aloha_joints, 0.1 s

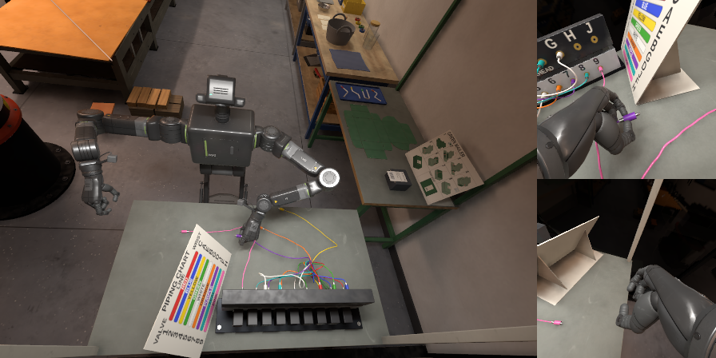R joints 112 95 -85 122 93 -72 45, 374 -371 1163, 7 36 -93, 98 -17 0, 15, tips 17 26 106, 17 68 108, 7 43 74, -10 40 66, -22 39 60. L joints 90 54 -118 130 28 -48 106, 386 113 919, -3 -36 -93, -100 8 0, 2, tips 18 -34 106, 18 -57 107, 7 -45 62, -10 -43 56, -22 -42 51. Torso joints 339. Base. Camera 822 65 2057, -56 14 -81, 3 99 15
[1.576, 0.946, -2.053, 2.273, 0.482, -0.836, 1.847, 0.02, 0.018, -0.034, 0.106, 0.018, -0.057, 0.107, 0.007, -0.045, 0.062, -0.010, -0.043, 0.056, -0.022, -0.042, 0.051, 1.955, 1.665, -1.490, 2.123, 1.627, -1.252, 0.792, 0.15, 0.017, 0.026, 0.106, 0.017, 0.068, 0.108, 0.007, 0.043, 0.074, -0.010, 0.040, 0.066, -0.022, 0.039, 0.060, 0.339, 0.000, 0.000, 0.000]

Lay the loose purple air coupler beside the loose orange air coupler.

[1.744, 0.970, -2.143, 2.240, 0.711, -0.629, 1.562, 0.00, 0.019, -0.039, 0.103, 0.019, -0.052, 0.104, 0.007, -0.045, 0.062, -0.010, -0.042, 0.056, -0.021, -0.041, 0.052, 1.956, 1.664, -1.488, 2.122, 1.627, -1.254, 0.793, 0.15, 0.017, 0.026, 0.106, 0.017, 0.069, 0.108, 0.007, 0.044, 0.073, -0.010, 0.041, 0.066, -0.021, 0.039, 0.060, 0.339, 0.000, 0.000, 0.000]
